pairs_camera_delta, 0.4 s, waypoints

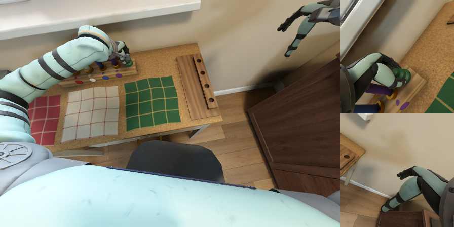R 337 -215 351, 3 32 95, 12 -94 31, 81, tips 13 -10 103, 18 89 104, 3 90 105. L -194 -239 534, 4 27 96, -1 96 -27, 24, tips 13 -21 104, 18 -58 105, 3 -56 105. Base. Head 7 59. Camera 1259, -3 -31 -95

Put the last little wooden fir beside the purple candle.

R: position x=+0 y=+0 z=+0 rotation rx=+0.1 ry=+0.0 rz=+0.0 | L: position x=+0 y=+1 z=+1 rotation rx=-0.1 ry=+0.0 rz=+0.0 grip=+7 thumb thumb_x=+0 thumb_y=+4 thumb_z=+0 index index_x=+0 index_y=-4 index_z=+0 middle middle_x=+0 middle_y=-4 middle_z=+0 | base forward=+0 left=+0 turn_left=+0.0
